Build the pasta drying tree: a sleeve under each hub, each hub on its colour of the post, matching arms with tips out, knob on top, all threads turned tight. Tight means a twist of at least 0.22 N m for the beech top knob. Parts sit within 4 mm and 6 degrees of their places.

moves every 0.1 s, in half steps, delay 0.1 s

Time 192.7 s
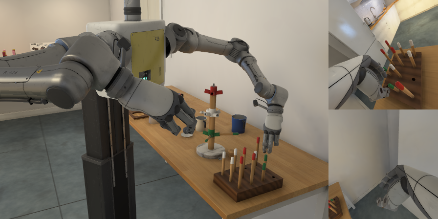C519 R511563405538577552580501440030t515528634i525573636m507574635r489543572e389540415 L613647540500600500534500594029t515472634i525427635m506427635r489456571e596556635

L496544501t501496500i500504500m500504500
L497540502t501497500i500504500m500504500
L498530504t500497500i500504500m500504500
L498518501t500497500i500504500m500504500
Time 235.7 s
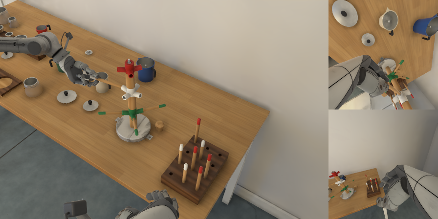C546 R494634317474577559592501540030t515528634i525573636m507574635r489543572e425610216 L439701485590505457504400496002t517461634i526444635m507442635r489457562e307662485

L517468513511514524500
L514472509509512520500
L508482504506508512500
hold
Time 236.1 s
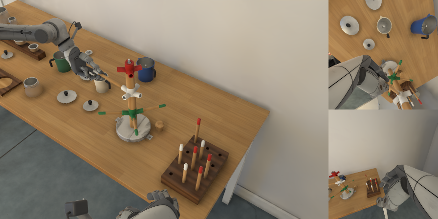C546 R495634317474577559592501540030t515528634i525573636m507574635r489543572e425610216 L442696487584521450518402489002t517461634i526444635m506442635r489457562e315655492

hold
hold
L488500502498498496500
L482504505496496492500e476500495
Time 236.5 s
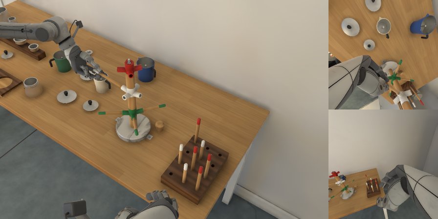C546 R494634317474577559592501540030t515528634i525573636m507574635r489543572e425610216 L442696487584522450518402488002t517461634i526444635m507442635r489457562e317654493

L480510501493492486500
L482516497491488480500
L484520493489486478500
L486516495489488480500
